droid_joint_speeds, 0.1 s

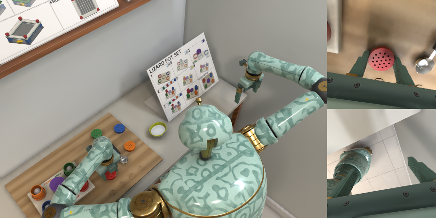R joints 40 130 -26 124 152 -94 39, 305 -458 185, -1 1 -100, 0 -100 -1, 110. L joints 83 59 -74 128 122 -118 116, 406 240 22, 0 0 -100, 16 -99 0, 52. Torso joints 259. Base. Camera -231 405 1199, 52 -37 -77, -58 -81 0

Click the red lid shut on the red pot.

[0.00, 0.00, 0.00, 0.00, 0.00, 0.00, 0.00, 0.00, 0.02, 0.01, 0.00, 0.00, 0.02, -0.01, 0.00, 0.62, 0.000, 0.000, 0.000, 0.00]
